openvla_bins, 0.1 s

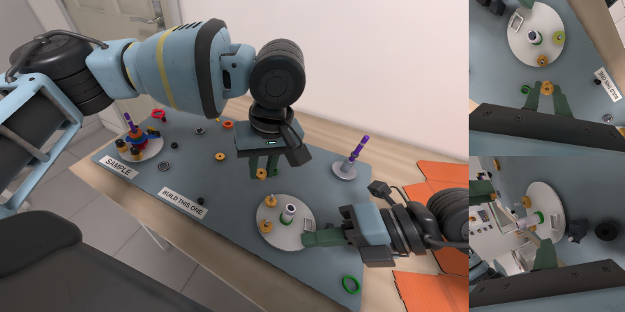R 138 155 349, -77 35 53, 63 59 51, 0. L 57 33 405, 0 68 73, -99 8 -8, 25. Base. Head 22 47. Camera 405, 0 -68 -73

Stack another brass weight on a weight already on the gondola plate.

128 128 128 128 128 128 1 134 136 124 129 129 129 39 128 128 128 128 128
